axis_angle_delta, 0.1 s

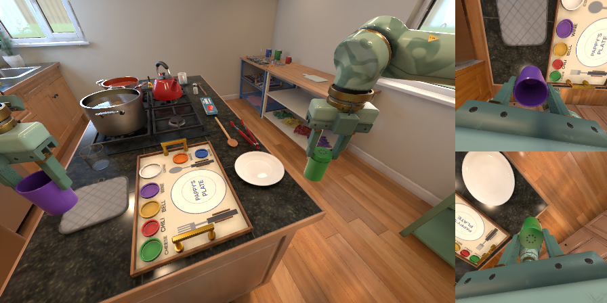R 408 -293 248, -1 0 -100, -35 -94 1, 45. L 409 296 249, -1 0 -100, 1 -100 0, 59. Base. Head -10 39. Camera 140 -15 503, 76 -13 -63, -17 -98 0

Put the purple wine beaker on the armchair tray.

right position: 0.0 0.0 0.1; gripper: 3.6
left position: 0.0 0.1 0.0; rotation: -0.81 -0.58 0.09 0.1; gripper: 5.4
base: -0.1 0.6 -0.1
